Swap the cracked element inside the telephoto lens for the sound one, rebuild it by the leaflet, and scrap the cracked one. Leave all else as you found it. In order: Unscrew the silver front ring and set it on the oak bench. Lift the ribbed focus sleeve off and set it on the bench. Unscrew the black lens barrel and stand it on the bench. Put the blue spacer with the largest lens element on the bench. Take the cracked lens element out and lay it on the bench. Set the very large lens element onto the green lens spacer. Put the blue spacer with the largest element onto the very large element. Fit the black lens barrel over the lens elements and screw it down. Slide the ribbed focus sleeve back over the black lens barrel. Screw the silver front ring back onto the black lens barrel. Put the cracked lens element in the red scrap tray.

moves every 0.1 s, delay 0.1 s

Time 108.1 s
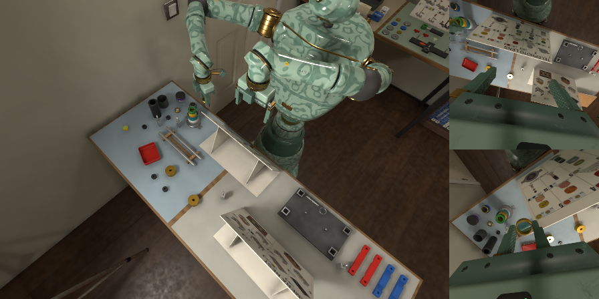C561 R475716431500600500549500413034e471649501 L520665376500600500575500434110e593623367

B504466500
B504470500
B503475500
B503480500
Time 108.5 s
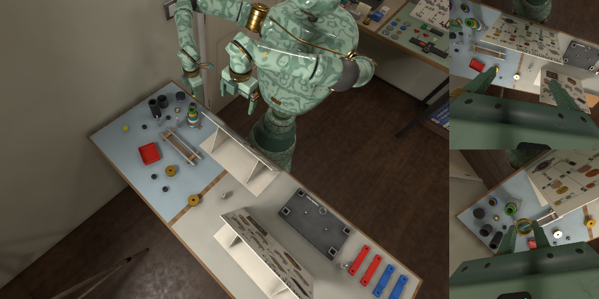C561 R463716439500600500549500413034e459649510 L508665384500600500575500434110e581623376

B502485500
B501490500
B500495500
hold
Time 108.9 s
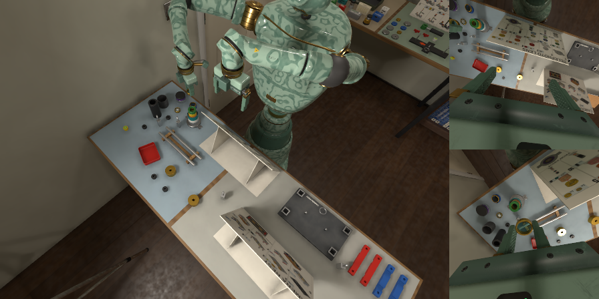C561 R458716442500600500549500413034e453649514 L504665388500600500575500434110e575623380

hold
hold
hold
R500501501500499500500
